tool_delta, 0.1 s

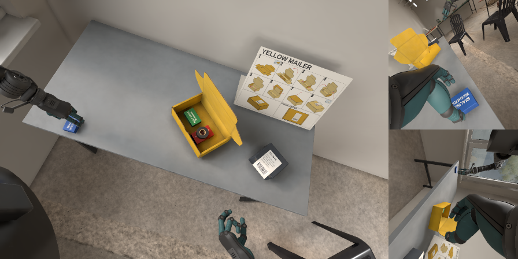R 240 726 -47, 38 47 80, -90 0 43, 35, tips 15 22 124, 24 72 125, 6 72 125, -10 40 66. L -409 856 327, 4 100 -1, -96 5 26, 76, tips 15 -1 124, 24 -92 126, 7 -93 125, -10 -40 66. Base. Camera 913, 13 93 34, 99 -14 0

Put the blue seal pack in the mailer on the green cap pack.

R500500500500500500499t501500499i500500500m500500500r500500500 L501502511500500499493t500494500i500504500m500506500r500500500 B500500500
